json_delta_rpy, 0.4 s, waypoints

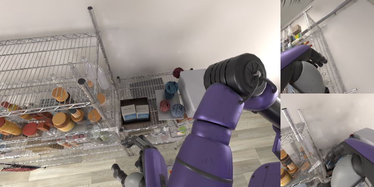R 633 115 317, 75 18 -64, 24 -97 0, 72, tips 26 33 218, 42 131 219, 11 131 219, -17 71 116, -37 69 104. L 756 365 613, 37 -93 1, -91 -36 20, 168, tips 26 19 216, 37 -182 218, 7 -183 219, -22 -184 213, -49 -181 180. Camera 522 122 936, 33 -40 -85, -79 -61 -2

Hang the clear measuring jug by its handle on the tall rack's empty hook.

{"right": {"position": {"x": -15.8, "y": 1.3, "z": 1.3}, "rotation": {"roll": -1.3, "pitch": 2.2, "yaw": -0.1}, "thumb": {"thumb_x": -0.1, "thumb_y": 0.7, "thumb_z": 0.0}, "index": {"index_x": -0.3, "index_y": -0.7, "index_z": 0.0}, "middle": {"middle_x": 0.0, "middle_y": -0.7, "middle_z": 0.0}, "ring": {"ring_x": 0.0, "ring_y": 0.1, "ring_z": -0.6}, "little": {"little_x": 0.4, "little_y": 0.0, "little_z": -0.3}}, "left": {"position": {"x": 0.1, "y": -0.1, "z": -0.2}, "rotation": {"roll": 0.0, "pitch": 0.0, "yaw": 0.1}}}
